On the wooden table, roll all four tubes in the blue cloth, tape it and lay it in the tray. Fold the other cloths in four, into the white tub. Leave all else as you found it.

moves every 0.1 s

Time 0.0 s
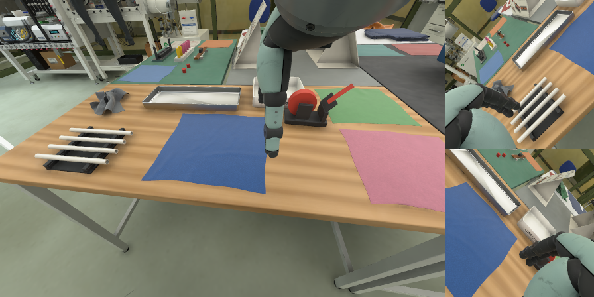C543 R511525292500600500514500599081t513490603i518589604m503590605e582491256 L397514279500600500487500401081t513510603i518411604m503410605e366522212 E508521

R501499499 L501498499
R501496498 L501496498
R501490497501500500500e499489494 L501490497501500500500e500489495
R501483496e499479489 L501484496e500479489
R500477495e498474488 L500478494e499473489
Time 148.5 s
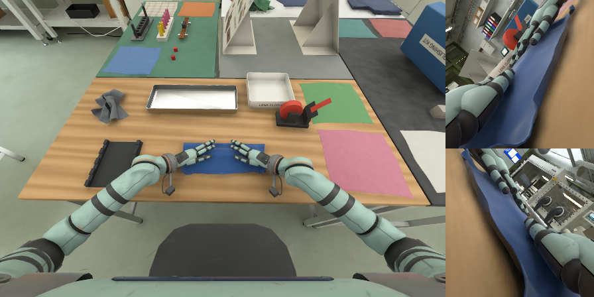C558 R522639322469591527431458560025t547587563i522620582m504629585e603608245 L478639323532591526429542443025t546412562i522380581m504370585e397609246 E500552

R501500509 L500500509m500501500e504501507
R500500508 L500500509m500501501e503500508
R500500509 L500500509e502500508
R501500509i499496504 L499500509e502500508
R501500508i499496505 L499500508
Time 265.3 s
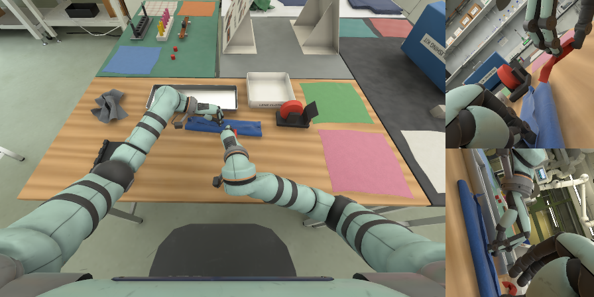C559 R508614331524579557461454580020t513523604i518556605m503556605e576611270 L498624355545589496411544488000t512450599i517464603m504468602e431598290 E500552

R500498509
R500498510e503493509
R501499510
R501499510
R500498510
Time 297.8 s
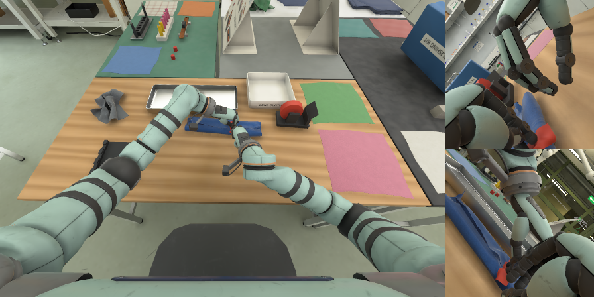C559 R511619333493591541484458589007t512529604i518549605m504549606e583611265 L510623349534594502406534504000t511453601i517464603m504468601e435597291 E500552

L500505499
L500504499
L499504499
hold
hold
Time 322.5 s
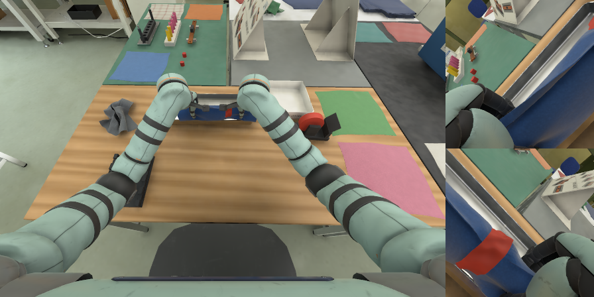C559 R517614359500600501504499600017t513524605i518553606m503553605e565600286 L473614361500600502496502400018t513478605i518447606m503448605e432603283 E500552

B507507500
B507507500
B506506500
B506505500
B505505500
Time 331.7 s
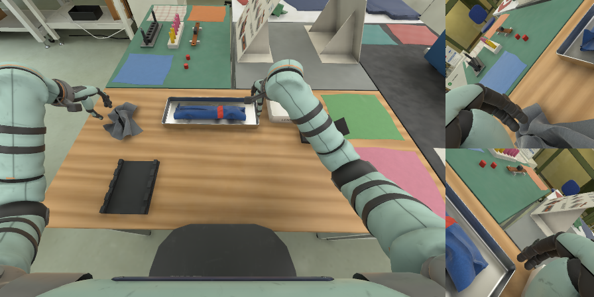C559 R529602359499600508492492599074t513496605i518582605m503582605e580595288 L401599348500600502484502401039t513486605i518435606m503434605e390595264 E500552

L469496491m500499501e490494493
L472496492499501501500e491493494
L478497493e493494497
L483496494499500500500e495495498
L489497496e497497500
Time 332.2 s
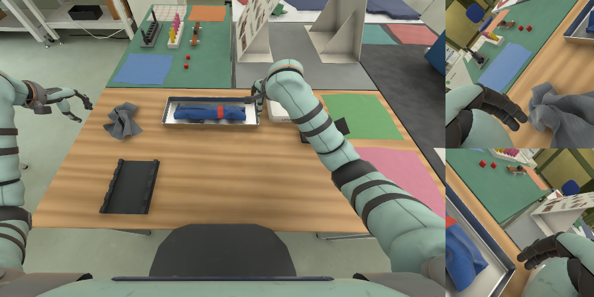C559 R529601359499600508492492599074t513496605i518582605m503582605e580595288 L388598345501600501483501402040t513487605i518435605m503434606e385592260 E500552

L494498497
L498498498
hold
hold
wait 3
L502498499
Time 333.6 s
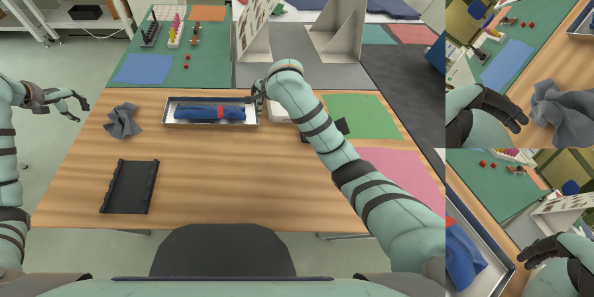C559 R529601359499600508492492599074t513496605i518582605m503582605e580595288 L387598345500600500486500401031t513483605i518439605m503439606e385592260 E500552

L501502501500491501500i500501500m500501500
L501503502501489500500t500494499i500504499m500503499
L501504502501487500500t500498500i500501500
L502505502501486501500t500494499i500505499m500504499
L502505503501486501500t500501500i500500501m500500501
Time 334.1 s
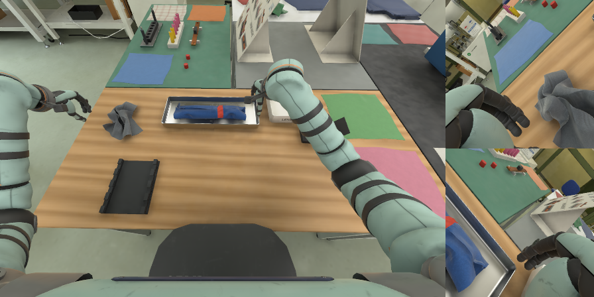C559 R529601359499600508492492599074t513496605i518582605m503582605e580595288 L387601346499600501510502400022t513477604i518443605m503443605e387594259 E500552

L501504503500486500500m500499500e509506505
L501504503500487500500
L501504503501487501500
L502505502501486501500
L502505502501486501500
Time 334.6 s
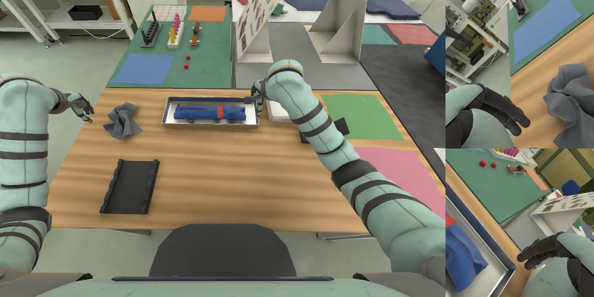C559 R529602359499600508492492599074t513496605i518582605m503582605e580595288 L387605349498600502536502407026t513479604i518441606m503441605e391597261 E500552

L501504503501487500500
L501504503501487500500
L501504503500486501500
L501504502500486501500
L501504502501487501500
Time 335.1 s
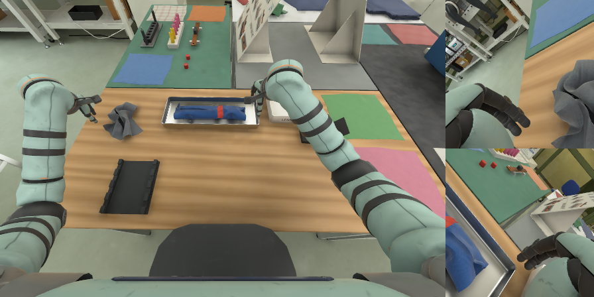C559 R529602359499600508492492599074t513496605i518582605m503582605e580595288 L387608351497600503559504419026t513480604i518441606m503441605e396600265 E500552

L502505503501487501500
L501505502501486500500
L501505502501486500500
L501505502500487501500
L501506502500489501500
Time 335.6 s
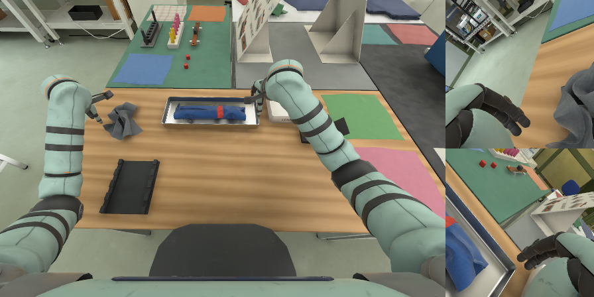C559 R529602359499600508492492599074t513496605i518582605m503582605e580595288 L387612353496600503577505437026t513480604i518441606m503441605e402602269 E500552

L502509502501490500500
L502513501
L501516500
L501514499
L501511499500500500500
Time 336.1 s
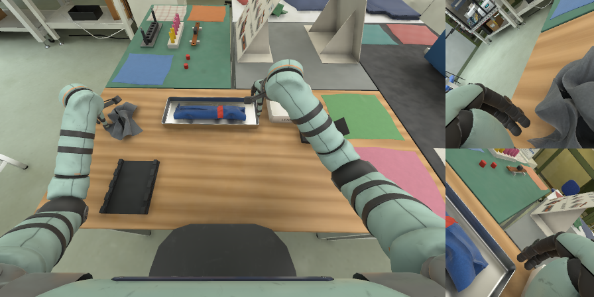C559 R529602359499600508492492599074t513496605i518582605m503582605e580595288 L388620353496600503581505442026t513480604i518441606m503441605e404604268 E500552

L501507499
L501503499
hold
hold
L501498499
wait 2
L501499499
L501500499
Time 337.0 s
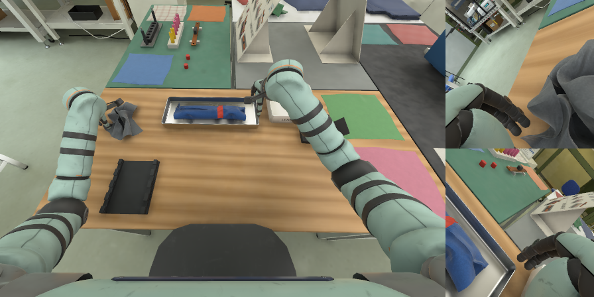C559 R529602359499600508492492599074t513496605i518582605m503582605e580595288 L388622353496600503581505442026t513480604i518441606m503441605e404605267 E500552

L500502499
L500504498
L500504498
L500503499
L500501499
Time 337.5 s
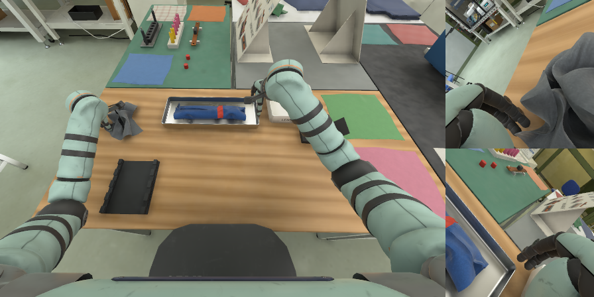C559 R529602359499600508492492599074t513496605i518582605m503582605e580595288 L388625353496600503581505442026t513480604i518441606m503441605e404605267 E500552

L501500499
hold
hold
hold
Lt500496500i500507499m500504500
hold
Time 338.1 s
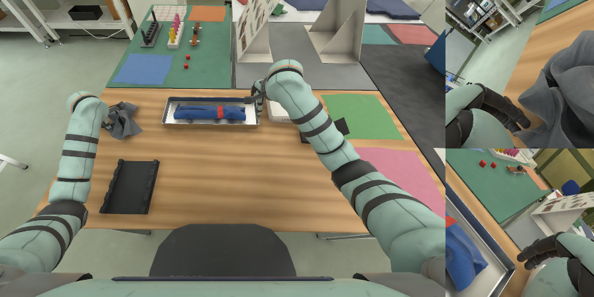C559 R529602359499600508492492599074t513496605i518582605m503582605e580595288 L388626353496600503581505442022t513478604i518445605m503443605e404605266 E500552

Lt500496500m500504500
Lt500496500i500505500m500504500
Lm500504500
Lt500497500i500504500m500504500
Lt500496500i500505500m500504500
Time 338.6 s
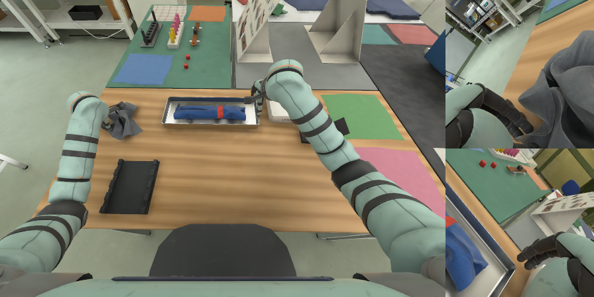C559 R529602359499600508492492599074t513496605i518582605m503582605e580595288 L388626353496600503581505442010t513473604i518451605m503449605e404605266 E500552

Lt500496500i500505500m500504500
Lt500496500i500505500m500504500
Lt500496500i500505499m500505500
Lt500496500i500505499m500505500
Lt500496500i500505499m500505500
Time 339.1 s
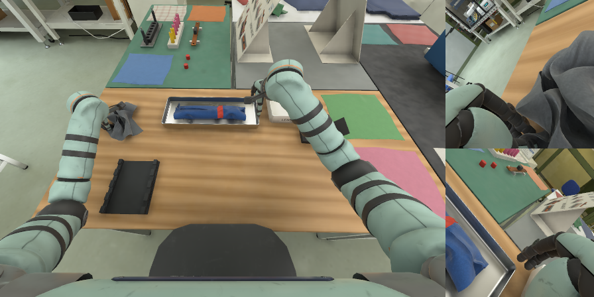C559 R529602359499600508492492599074t513496605i518582605m503582605e580595288 L388626353496600503581505442000t513469605i518457606m503455605e404605266 E500552

Lt500495500m500505500
Lt500494500m500505500
Lt500496499i499503499m500502500
Lt501488496i498508497m501504498
Lt502482494i498512495m501506497
Lt503478491i498515493m501507496
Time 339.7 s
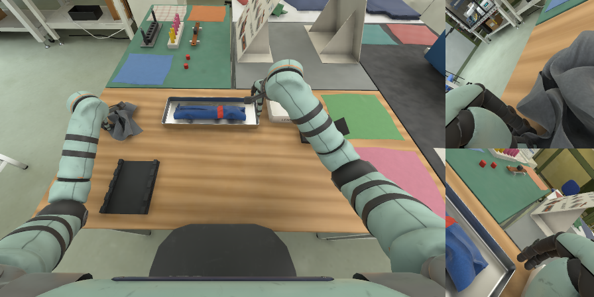C559 R529602359499600508492492599074t513496605i518582605m503582605e580595288 L388626353496600503581505442000t512468605i519458605m504459606e404605266 E500552

hold
Li497513494
Lt504480492
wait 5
L500497499
L500496499
L501494499
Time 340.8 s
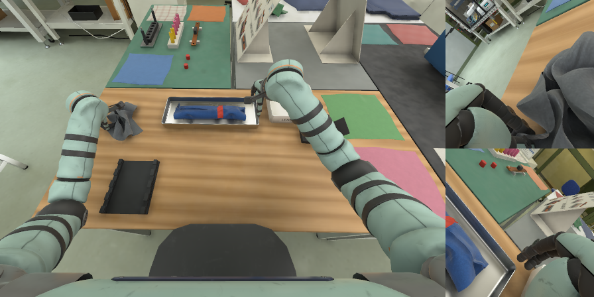C559 R529602359499600508492492599074t513496605i518582605m503582605e580595288 L388625353496600503581505442000t510467605i516458605m504459605e404605266 E500552

L501492499
L501490499
L501489499e498497504
L501490499
L500491499
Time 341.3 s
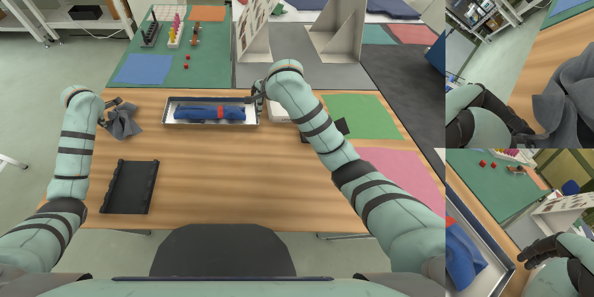C559 R529601359499600508492492599074t513496605i518582605m503582605e580595288 L388621353496600503581505442000t510467605i516458605m504459605e404604268 E500552

L500492499
L501493499
L501495499
L500496499
hold
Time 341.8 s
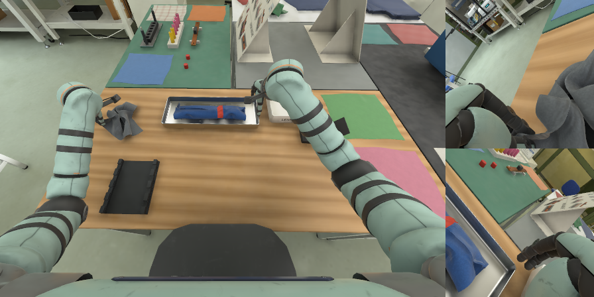C559 R529601359499600508492492599074t513496605i518582605m503582605e580595288 L388618353496600503582505442000t510467605i516458605m504459605e404604268 E500552

hold
hold
R501497497501499500500t500506500i500494500m500495500 L502494499500501501500
R501496495t500511500i500488500m500489500 L504488499501503501500
R501494493502499500500t500512500i500487500m500488500 L507478500502506502500
R501492490502498500500t500511500i500488500m500488500 L509469501503509503500
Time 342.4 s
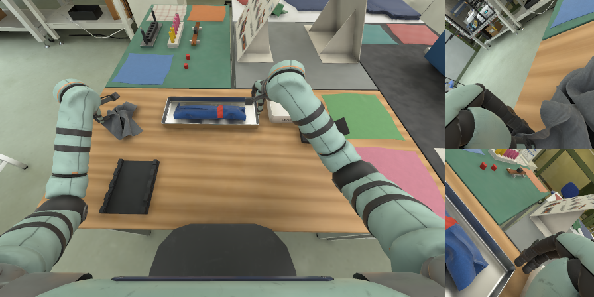C559 R529600357499599510490490599056t513505605i518572605m503573605e581595287 L389614353494600505578507438000t510467605i516458605m504459605e404603269 E500552

R501491487503497501500t500510500i500495500m500493500 L511461501504511504500e495492506
R501490486503497501500t500504500i500495500m500495500 L513457501504512504500e494490508
R501489486503497500500t500503500m500496500 L513456500504513504500
R501490486503497500500t500499500i500499500m500499500 L512456500504513504500
R501491487503497501500t500505499i499497499m500498499 L512457499504512504500
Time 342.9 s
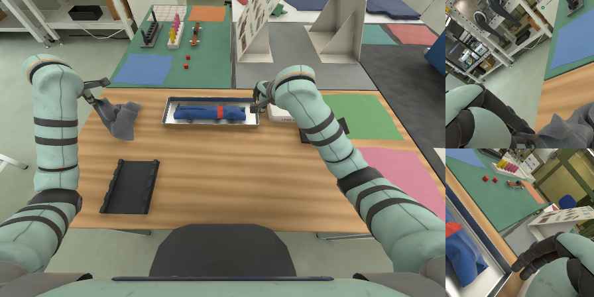C559 R529596351498599516485484598040t513512605i518564605m503565605e584597285 L395591355489598514561518423000t510467605i516458605m504459605e402599273 E500552

R500492488503496501500t500501500i500499500m500499500 L511460497505512503500
R500493489503496501500t500503500i500498500m500498500 L510464495506513502500e492490505
R501494490504496501500t500507499i500495500m500497500 L509466495506513502500e490490503
R501494490504496501500t500501500i500501500m500499500 L508466494506512502500
R501494490504496501500t500499500i500502500m500501500 L509466494507512502500
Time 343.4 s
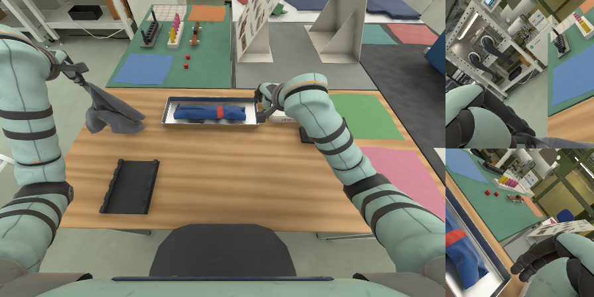C559 R529592345494597522478477595031t513518604i518561605m503562605e588598281 L400572353489596527540530413000t510467605i516458605m504459605e399594277 E500552

R501494491504496501500 L509466494507512502500
R501494491504496501500 L510467493506513502500
R501495491504496501500 L511469492506513502500
R501496491504496501500 L514472492506512502500
R501496491504496502500 L516474492506512502500
